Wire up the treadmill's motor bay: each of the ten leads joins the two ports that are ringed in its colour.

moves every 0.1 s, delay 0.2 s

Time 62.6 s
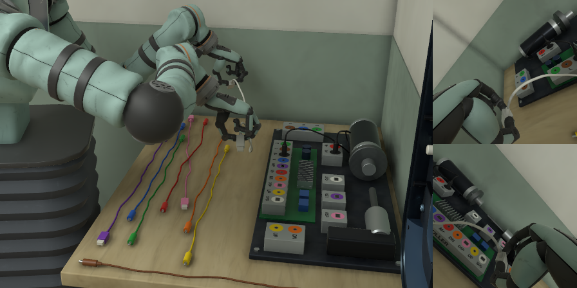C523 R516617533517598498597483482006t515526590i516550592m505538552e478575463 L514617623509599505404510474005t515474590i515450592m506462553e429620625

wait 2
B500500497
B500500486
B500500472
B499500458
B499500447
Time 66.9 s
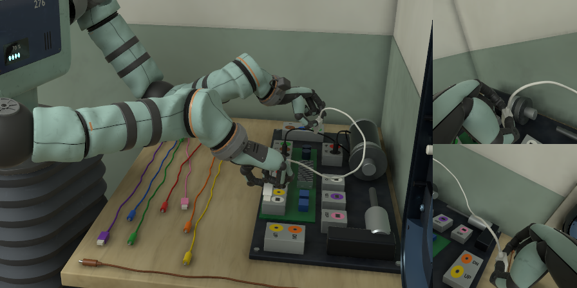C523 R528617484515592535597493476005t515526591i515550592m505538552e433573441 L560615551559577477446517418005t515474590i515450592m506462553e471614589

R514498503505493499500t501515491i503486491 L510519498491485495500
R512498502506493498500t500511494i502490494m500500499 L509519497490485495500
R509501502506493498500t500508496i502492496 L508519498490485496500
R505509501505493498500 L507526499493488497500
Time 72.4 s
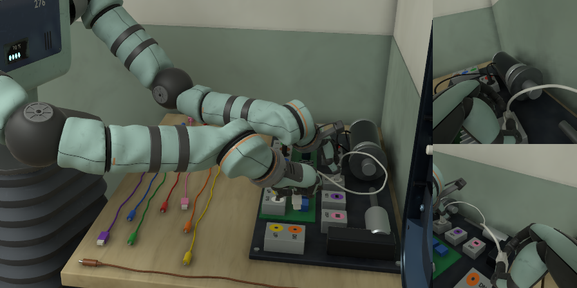C523 R538622486509585553600492496006t514526590i515550592m505538553e439578451 L570639550548587493483501401011t515478590i515444592m506463558e481597567

L498497501500500503500
hold
hold
hold
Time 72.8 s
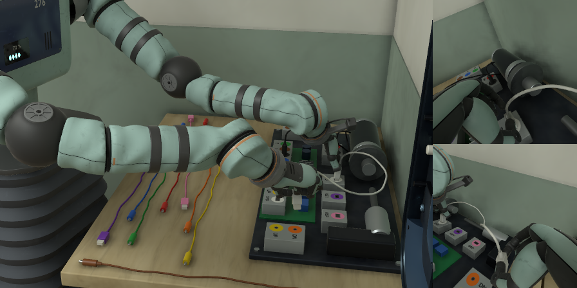C523 R538622486509585552600492496006t514526590i515550592m505538553e439578451 L570639550538592494483500401010t515477590i514444592m506464562e483593566

hold
hold
hold
L498498502
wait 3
L500497498t500495500i501506500
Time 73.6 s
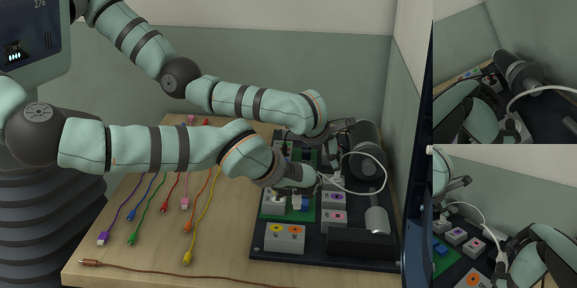C523 R538622486509585553600492496006t514526590i515550592m505538553e439578451 L569639550538592494483500401010t515477590i514444592m506464562e483593566

L501497497
L500498498499500500500t500496500
Li500504499
Lt500499500
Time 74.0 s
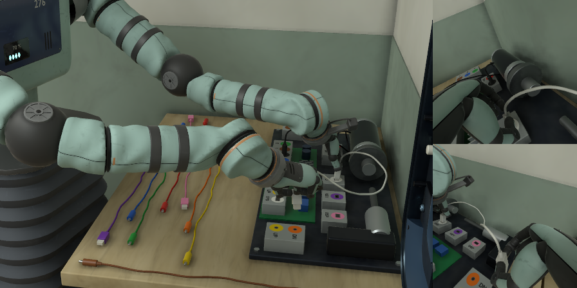C523 R538622486509585553600492496006t514526590i515550592m505538553e439578451 L570638549538592493483500401004t515473590i515449592m506464562e484591565

Lt500499500i500502500
Lt500497500
Lt500496498i501505498m500500499
Lt500499500i500500499m499500500
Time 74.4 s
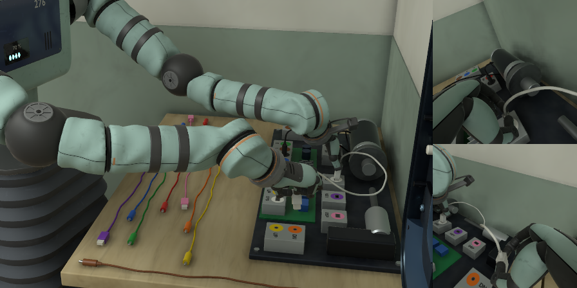C523 R538622486509585552600492496006t514526590i515550592m505538553e439578451 L570638549538592493483499401001t515471591i515452592m506464562e484591565

Lt500499500i500499500
Lm500500501
hold
hold
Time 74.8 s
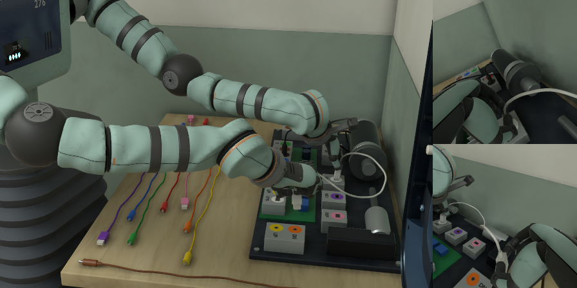C523 R538622486509585553600492496006t514526590i515550592m505538553e439578451 L570638549538592493483500401000t515469590i516452591m505464562e484591565

L497499502
L497501504
L497500503
Ri502492495
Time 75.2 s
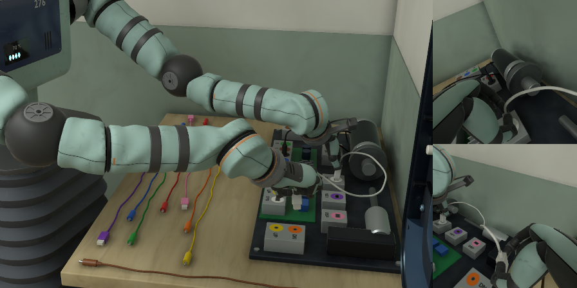C523 R538622486509585553600492496006t514526590i515550592m505538553e439578451 L570639549538592493483499401000t515469590i515452592m505464563e484592566

L498499501
hold
hold
hold
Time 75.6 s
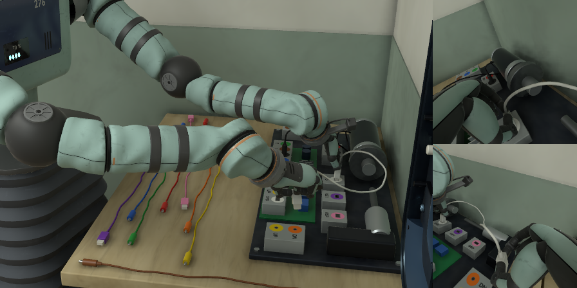C523 R538622486509585553600492496006t514526590i516550592m505538553e439578451 L570639549538592493483500401000t515469590i515452591m505464563e483593566

Lt500500501
hold
Lt499501501
hold
L498499501
